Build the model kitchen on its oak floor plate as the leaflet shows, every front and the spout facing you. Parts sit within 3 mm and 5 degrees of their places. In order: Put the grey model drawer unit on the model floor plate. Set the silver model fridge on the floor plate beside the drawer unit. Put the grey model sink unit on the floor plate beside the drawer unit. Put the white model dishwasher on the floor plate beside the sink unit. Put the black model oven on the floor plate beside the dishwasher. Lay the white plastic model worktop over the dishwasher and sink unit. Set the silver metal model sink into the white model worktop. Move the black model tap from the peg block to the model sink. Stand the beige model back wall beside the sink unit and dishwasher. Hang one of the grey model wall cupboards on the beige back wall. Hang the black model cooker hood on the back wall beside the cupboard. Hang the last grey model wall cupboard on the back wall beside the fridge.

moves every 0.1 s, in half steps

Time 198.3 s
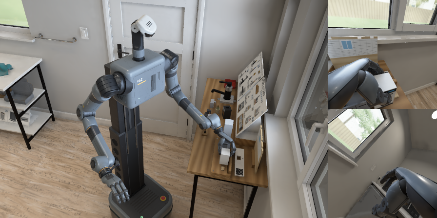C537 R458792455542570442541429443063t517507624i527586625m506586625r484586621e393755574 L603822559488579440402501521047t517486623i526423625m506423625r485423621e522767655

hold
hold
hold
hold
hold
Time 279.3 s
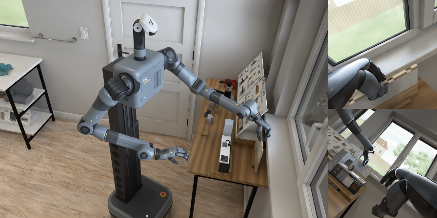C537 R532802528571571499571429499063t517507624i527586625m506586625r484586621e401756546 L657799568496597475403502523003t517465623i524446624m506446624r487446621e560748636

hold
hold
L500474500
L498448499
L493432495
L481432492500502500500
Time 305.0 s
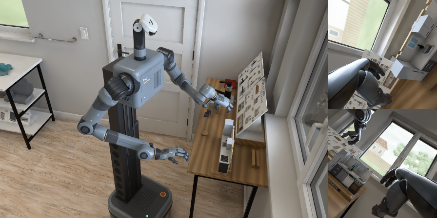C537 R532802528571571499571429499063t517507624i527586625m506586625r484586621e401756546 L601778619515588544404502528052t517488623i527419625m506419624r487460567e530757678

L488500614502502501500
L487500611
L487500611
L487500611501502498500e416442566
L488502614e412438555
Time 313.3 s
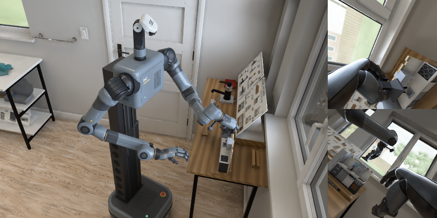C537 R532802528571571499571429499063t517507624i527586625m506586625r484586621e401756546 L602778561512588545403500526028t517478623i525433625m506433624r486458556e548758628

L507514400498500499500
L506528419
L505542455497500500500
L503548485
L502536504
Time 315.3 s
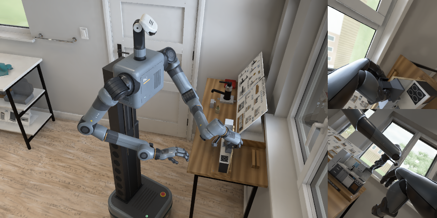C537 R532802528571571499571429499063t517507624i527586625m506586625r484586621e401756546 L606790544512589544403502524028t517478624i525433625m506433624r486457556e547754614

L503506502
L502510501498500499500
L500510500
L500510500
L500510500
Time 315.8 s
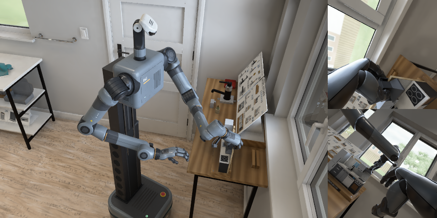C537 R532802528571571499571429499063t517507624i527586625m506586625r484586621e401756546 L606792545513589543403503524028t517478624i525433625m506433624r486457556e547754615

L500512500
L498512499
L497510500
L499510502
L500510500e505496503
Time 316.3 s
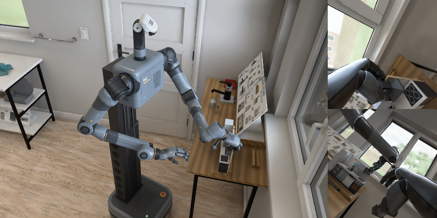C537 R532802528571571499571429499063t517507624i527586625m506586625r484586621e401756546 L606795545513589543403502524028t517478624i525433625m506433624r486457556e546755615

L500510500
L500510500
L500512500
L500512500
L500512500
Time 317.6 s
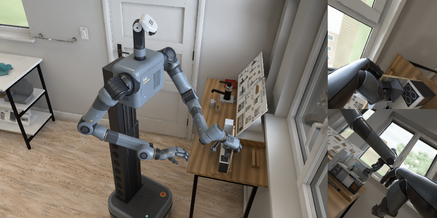C537 R532802528571571499571429499063t517507624i527586625m506586625r484586621e401756546 L606799545513589543403502524030t517479624i525433625m506433624r486457556e546754615

Lt501501500i500498500m500498500
Lt501502500i500497500m500497500
Lt500502500i500497500m500497500
Lt500506500i501492500m500493500r500502504
Lt500504500m500493500r500503506
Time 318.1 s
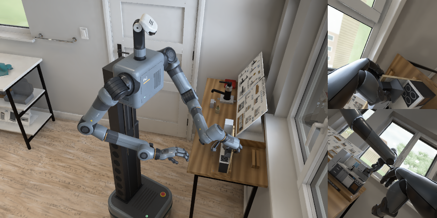C537 R532802528571571499571429499063t517507624i527586625m506586625r484586621e401756546 L606799545513589543403502524038t517483624i526428625m506428624r486457557e546754615

Lt500502500r500503507
Lt500499500r500501506
Lr500500504
hold
L497486500r500500501
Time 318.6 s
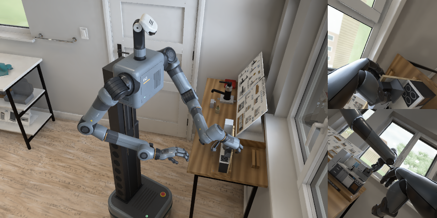C537 R532802528571571499571429499063t517507624i527586625m506586625r484586621e401756546 L606799545513589543403502524044t517484624i526423625m506423624r487460566e546754615

L492460501r500500501
L488442514
L490436532503500500500
L496442558t499505500i501495500m500495500
L499452585504498501500t499507500i501492500m500492500
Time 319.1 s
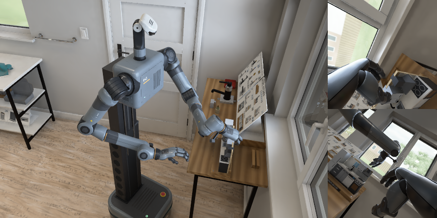C537 R532802528571570499570429499063t517507624i527586625m506586625r484586621e401756546 L604785551514589543403503525046t517484624i526422625m506422624r487460566e547756621

L500464603504498501500
L500474610506498499500e498516589
L501484613i500499500e494512594
L502492614504500501500
L502498614507500500500
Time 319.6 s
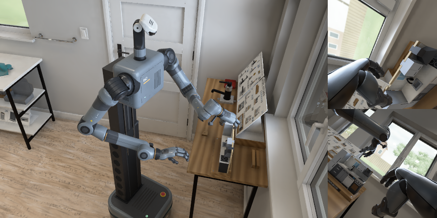C537 R532802528571571499571429499063t517507624i527586625m506586625r484586621e401756546 L604779580514588546403503524059t516491624i527415625m506415624r487460567e545760646

L502500612
L500502610504498501500
L502502612504498501500
L502500612506500499500e464478595
L502500612506500499500e460470594
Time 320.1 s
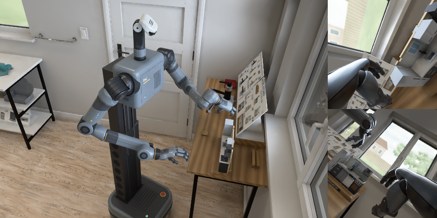C537 R532802528571571499571429499063t517507624i527586625m506586625r484586621e401756546 L605779610514586550403502524059t516491624i527415625m506415624r487460567e537758671

L501500613506498499500
L500500610
L500500610506500499500
L502500612
L502500612503500500500
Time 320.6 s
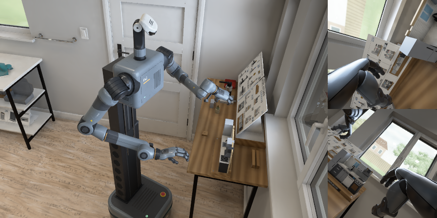C537 R532802528571571499570429499063t517507624i527586625m506586625r484586621e401756546 L605779638515584553403502524059t516491624i527415625m506415624r487460567e522748693

L501500613504498498500
L500500610506498499500e438450549
L500500610506500499500
L503502610506500499500
L502506612
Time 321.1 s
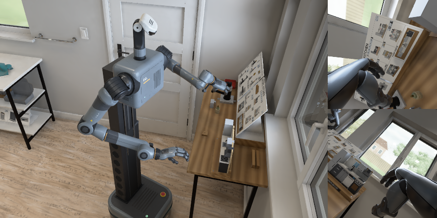C537 R532802528571571499570429499063t517507624i527586625m506586625r484586621e401756546 L606779671515582556403502524059t516491624i527415625m506415624r487460567e505735705

L501516609504500498500
L501530606504500498500
L501548599504498498500e468488504
L501566589
L500580576503500500500
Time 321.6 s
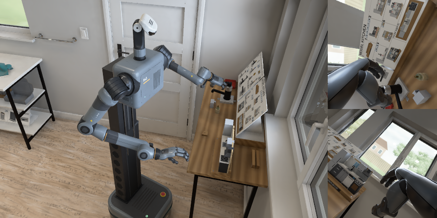C537 R532802528571570499570429499063t517507624i527586625m506586625r484586621e401756546 L606789699515580558403502523059t516491624i527415625m506415624r487460567e494731707

L502590563503500500500
L502596556
L500598549503500500500
L499590543
L501572533501502498500
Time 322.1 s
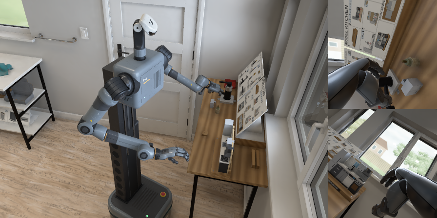C537 R532802528571571499571429499063t517507624i527586625m506586625r484586621e401756546 L606813714515579560403501523059t516491624i527415625m506415624r487460567e494742700

L502546521
L500522510
hold
hold
hold
hold
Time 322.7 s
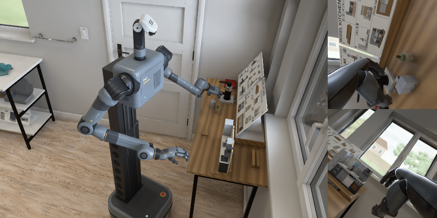C537 R532802528571571499571429499063t517507624i527586625m506586625r484586621e401756546 L606820717516578560403502523059t516491624i527415625m506415624r487460567e495745697

L500526500
L500552503e511530474
L502558501e514536466
L503552500e513534465
L501548498e512532466
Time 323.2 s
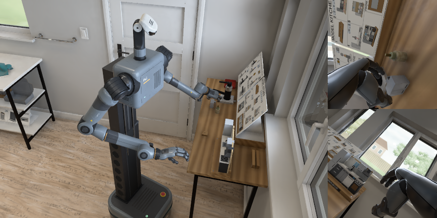C537 R532802528571571499571429499063t517507624i527586625m506586625r484586621e401756546 L607831717516578560403502523059t516491624i527415625m506415624r487460567e498752691

L498540499e511526471
L498524499e507516480
Le503506492
hold
Lt501498500i500503500m500503501
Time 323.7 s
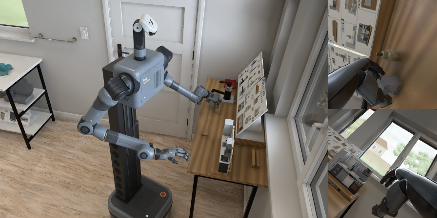C537 R532802528571571499571429499063t517507624i527586625m506586625r484586621e401756546 L607837717516578560403502523059t516491624i527415625m506415624r487460567e499756687

Lt501495500i500505500m500505501
Lm500505500
Lt500496500i500505500m500506500
Lt500496500i500505500m500506500
Li500505500m500505500
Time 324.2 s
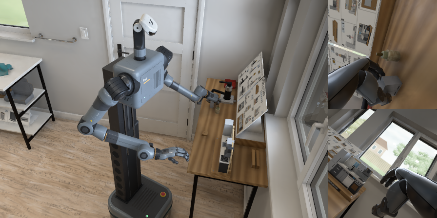C537 R532802528571571499571429499063t517507624i527586625m506586625r484586621e401756546 L607837717516578560403502523046t517485624i526422625m506423625r487460567e499756687

Lt500496500i500505500m500506500
Lt500496500i500505500m500506500
Lt500496500i499505500m500506500
Lt500500499i499506500m500500499
Lt500496499i500502500m500502499
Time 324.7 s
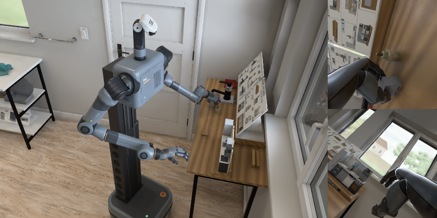C537 R532802528571571499571429499063t517507624i527586625m506586625r484586621e401756546 L607837717516578560403502523038t517483624i526429625m506429625r487460567e499756687

Lt500490498i500503499m500504498r500500498
Lt501484497i500504498m500507498r500500497
Lt501485498i500505498
Li500506499m500508498r500500497
Lr500500497
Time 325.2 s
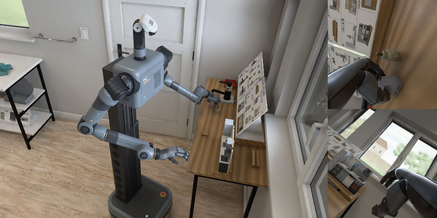C537 R532802528571571499571429499063t517507624i527586625m506586625r484586621e401756546 L607837717516578560403502523036t517481623i526428624m506429624r487460564e499756687

hold
Lr500500497
hold
L500494500
L500472500r500499498
L498446499
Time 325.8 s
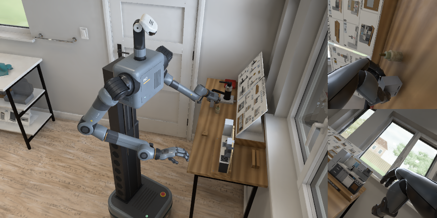C537 R532802528571571499571429499063t517507624i527586625m506586625r484586621e401756546 L607833717516578560403502523036t517482623i526429625m506429625r487459558e498755689

L497430493
L496422488r500499499
L499410477e485444548
L500398468e488440548
L501394464e492440543
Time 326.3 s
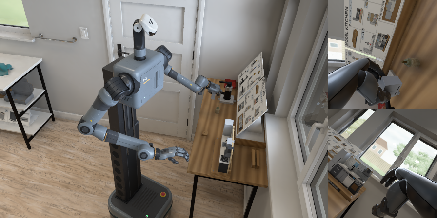C537 R532802528571570499570429499063t517507624i527586625m506586625r484586621e401756546 L606812713516578560403502524036t517482623i526429625m506429625r487458557e494741701

L502394462e496444537
L501396457e501450530
L501400450e507456525
L503412433
L506426419502500501500
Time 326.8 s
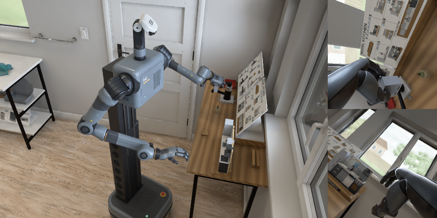C537 R532802528571571499570429499063t517507624i527586625m506586625r484586621e401756546 L607785699516578560403502524036t517482623i526429625m506429625r487458557e494729708

L507446404
L506466394
L507482390e563526488
L508492388e572530482
L507500390e576536473
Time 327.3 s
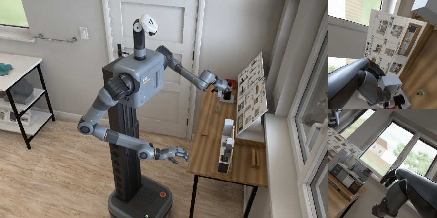C537 R532802528571571499571429499063t517507624i527586625m506586625r484586621e401756546 L608777671516578560403502524036t517482623i526429625m506429625r487458557e509734706

L507500387499502502500
L507500387
L505500389
L505500389
L505500386500502500500
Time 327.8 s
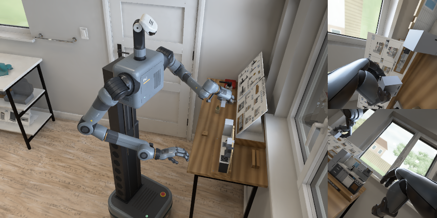C537 R532802528571571499571429499063t517507624i527586625m506586625r484586621e401756546 L610777638516578560403501525036t517482623i526429625m506429625r487458557e529746692

L507500387
L507500387
L507500387e558526408
L504500387e553520408
L504500387e547516403
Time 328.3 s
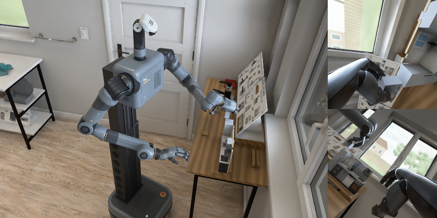C537 R532802528571571499571429499063t517507624i527586625m506586625r484586621e401756546 L611777607517578560403501525036t517482623i526429625m506429625r487458557e544755668

L505502389499502502500
L506514399
L505528417
L502542455
L501546488
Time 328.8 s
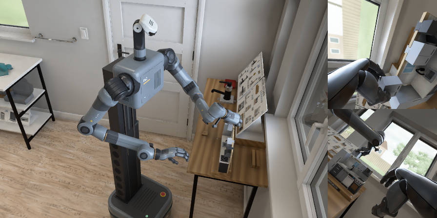C537 R532802528571571499571429498063t517507624i527586625m506586625r484586621e401756546 L612784586516578561403500526036t517482623i526429625m506429625r487458557e550757647

L501534506
hold
L500504503
hold
L500500497
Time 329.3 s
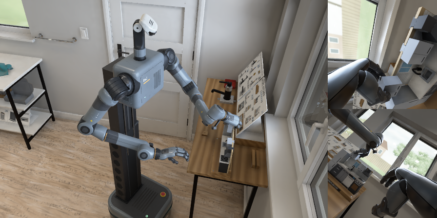C537 R532802528571571499571429499063t517507624i527586625m506586625r484586621e401756546 L613788587516578560403500526036t517482623i526429625m506429625r487458557e549758648

hold
hold
hold
hold
L500500500
L504502501
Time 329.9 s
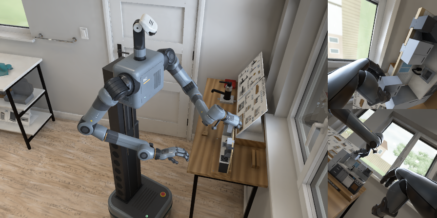C537 R532802528571571499571429499063t517507624i527586625m506586625r484586621e401756546 L613788587516578560403500526036t517482623i526429625m506429625r487458557e549758648

L508504503501500498500
L509506504
L509506504
L509504504
L508504503
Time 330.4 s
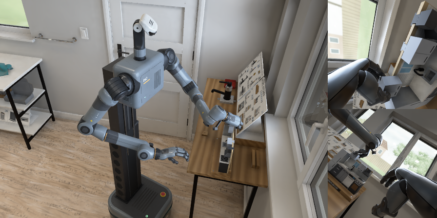C537 R532802528571571499571429499063t517507624i527586625m506586625r484586621e401756546 L615789588517578560403501526036t517482623i526429625m506429625r487458557e549757648

L504508501
L502510501
L500510500
L500510500
L498510499
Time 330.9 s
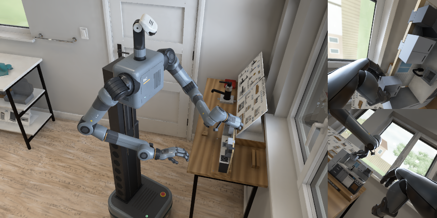C537 R532802528571571499571429499063t517507624i527586625m506586625r484586621e401756546 L616791588517578560403501526036t517482623i526429625m506429625r487458557e549758648

L497510500
L499510502
L500510500
L500510500
L500510500
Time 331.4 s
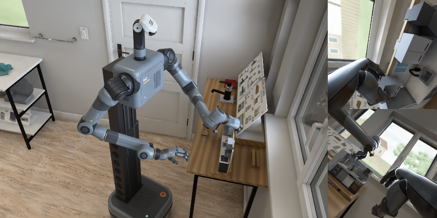C537 R532802528571571499571429499063t517507624i527586625m506586625r484586621e401756546 L615794588517578560403501526036t517482623i526429625m506429625r487458557e548758648

L500510500
L500510500
L500510500
L500510500
L500512500
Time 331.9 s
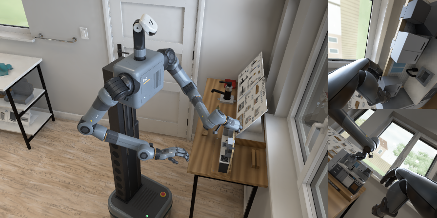C537 R532802528571571499571429499063t517507624i527586625m506586625r484586621e401756546 L615797588517578560403501526036t517482623i526429625m506429625r487458557e548758648

L498510499
L498506499
Lt503486498r500499499
hold
L500504500
L501500498500500500500
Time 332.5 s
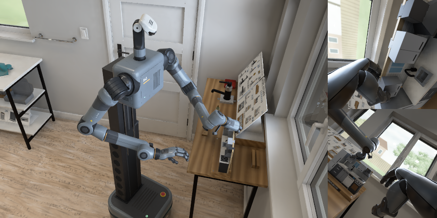C537 R532802528571570499570429499063t517507624i527586625m506586625r484586621e401756546 L615798588517578560403501526036t517482624i526429625m506429625r486457556e548759648

hold
hold
L500502500
L500500500
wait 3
Lt501487498
Lt500494499i500503499m500504499
Lt500501500i500499500m500499500
hold
Lt500501500i500498500m500498500
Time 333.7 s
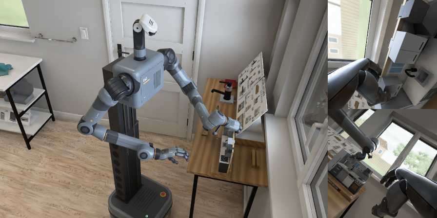C537 R532802528571571499571429499063t517507624i527586625m506586625r484586621e401756546 L615798588517578560403501526040t517484624i526427625m506428625r486457556e548759648

Lt500502500i500498500m500498500
Lt500503500i500496500m500497500
Lt500506500i501492500m500492500r500502504
Lt500504500r500501505
Lr500501505
Li500499500r500501506
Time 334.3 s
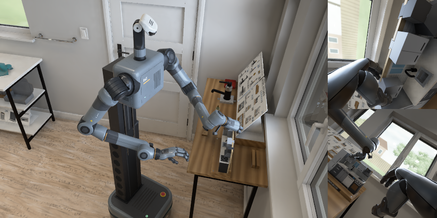C537 R532802528571571499571429499063t517507624i527586625m506586625r484586621e401756546 L615798588517578560403501526053t517489624i527419625m506420625r487458561e548759648

L499484502t500499500r500501505
L497460500r500501504
L483444503
L463440508i500499500m500499500
L436450511t500506500i501494500m500494500
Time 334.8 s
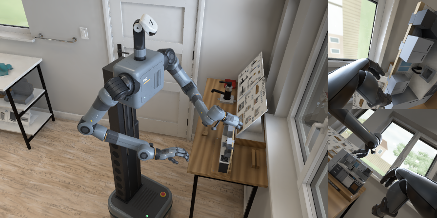C537 R532802528571571499571429499063t517507624i527586625m506586625r484586621e401756546 L613789588517578560403501526053t517488624i527419625m506419625r487460566e548758650

L409460514t500509500i501491500m500491500
L395472516
L393482520t500504500e451522521
L408504523e431530515
L431528525e415532513
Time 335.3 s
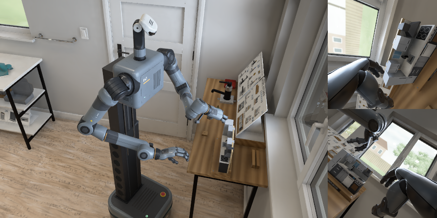C537 R532802528571571499570429499063t517507624i527586625m506586625r484586621e401756546 L589781593518578560404502527070t517497624i527410625m506410625r487460566e535764656

L458534517e433522509
L483518507e469508502
hold
hold
hold
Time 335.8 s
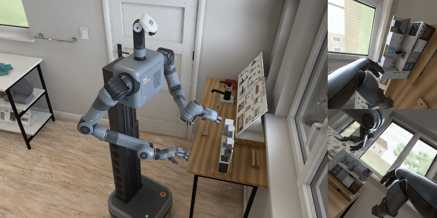C537 R532802528571571499571429499063t517507624i527586625m506586625r484586621e401756546 L581786596517578561403501526070t517497624i527410625m506410625r487460566e526767657

hold
hold
hold
hold
hold
